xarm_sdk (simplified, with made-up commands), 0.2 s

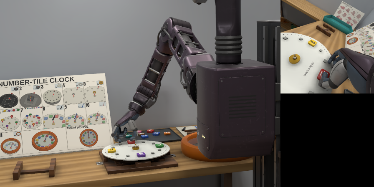R 272 -500 821, -3 25 -97, 100 7 -2, 17, tips 15 19 89, 14 61 92, 5 37 62, -8 34 56, -18 33 50. Base. Camera 391 1105 1276, -11 -98 -17, -99 12 -4
arm.set_servo_cartesian([272.3, -500.3, 820.6, -178.9, -14.8, 93.5])
arm.set_gripper_position(181)
arm.move_thumb(14.7, 19.0, 89.0)
arm.move_index(14.1, 60.9, 91.6)
arm.move_middle(5.4, 36.5, 62.2)
arm.move_ring(-8.3, 33.7, 55.6)
arm.move_little(-18.1, 33.3, 49.9)
base.move(0.0, 0.0, 0.0)

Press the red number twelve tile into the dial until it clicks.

arm.set_servo_cartesian([270.3, -513.2, 840.6, -179.5, -13.5, 92.2])
arm.set_gripper_position(197)
arm.move_thumb(13.0, 17.2, 92.2)
arm.move_index(14.2, 60.9, 91.6)
arm.move_middle(5.5, 36.6, 62.1)
arm.move_ring(-8.3, 33.6, 55.5)
arm.move_little(-17.7, 33.4, 49.6)
base.move(0.0, -0.1, 0.0)
